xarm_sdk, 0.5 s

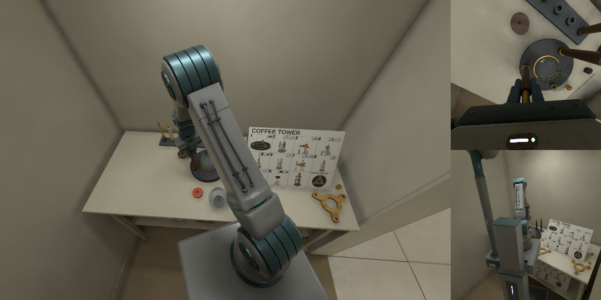R 550 97 159, 0 0 -100, 27 -96 0, 19. Base. Head -19 52. Camera -5 125 861, 58 -21 -79, -33 -94 0
arm.set_servo_cartesian([549.8, 96.6, 158.6, -179.9, 0.0, 15.6])
arm.set_gripper_position(147)
base.move(0.0, 0.0, 0.0)
head.move(-19.4, 51.8)

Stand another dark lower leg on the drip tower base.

arm.set_servo_cartesian([549.8, 96.9, 153.6, -179.9, -0.1, 15.6])
arm.set_gripper_position(1)
